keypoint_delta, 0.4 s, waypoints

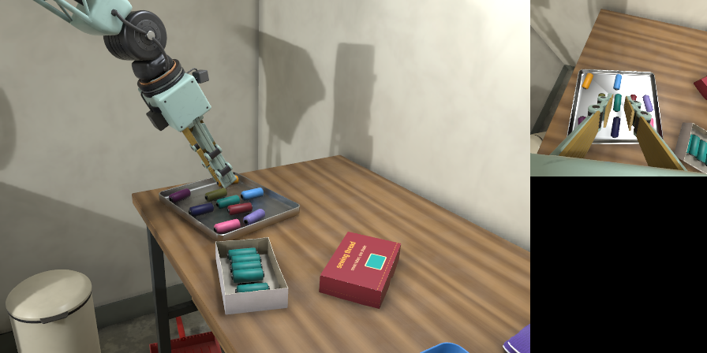R -92 393 967, 41 87 26, 55 0 -84, 30. Base. Camera 484, 0 38 92, 100 -1 0

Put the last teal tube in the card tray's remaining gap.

R505551503500500501500500501 B500500500
